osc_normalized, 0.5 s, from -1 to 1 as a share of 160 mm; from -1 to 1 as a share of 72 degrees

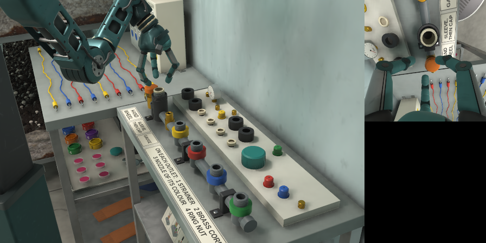R 511 -103 981, 0 0 -100, 0 100 0, 50, tips 0 -33 152, 29 17 153, -29 17 153. Base. Camera -560 -566 1468, 82 30 -48, 32 -95 -5

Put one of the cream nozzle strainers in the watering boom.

[-0.080, -0.536, 0.039, 0.001, 0.001, -0.257, 0.31, 0.000, 0.000, 0.000, 0.000, 0.000, 0.000, 0.000, 0.000, 0.000, 0.000, 0.000, 0.000]
